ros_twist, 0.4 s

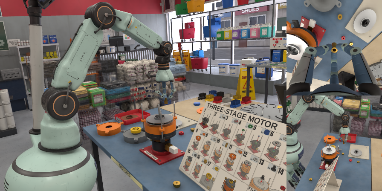R 497 23 1027, 0 0 -100, 100 0 0, 13, tips 0 -15 146, 13 7 147, -12 7 146. Base. Camera -186 -898 1327, 50 83 -24, 85 -53 -8

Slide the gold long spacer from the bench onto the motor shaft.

twist: {linear: {x: -0.121, y: -0.107, z: 0.141}, angular: {x: 0.00, y: 0.00, z: 0.00}}
gripper: {position: 0.000}
thumb: {thumb_x: 0.000, thumb_y: 0.000, thumb_z: 0.000}
index: {index_x: 0.000, index_y: 0.000, index_z: 0.000}
middle: {middle_x: 0.000, middle_y: 0.000, middle_z: 0.000}
cmd_vel: {linear: {x: 0.000, y: 0.000}, angular: {z: 0.000}}
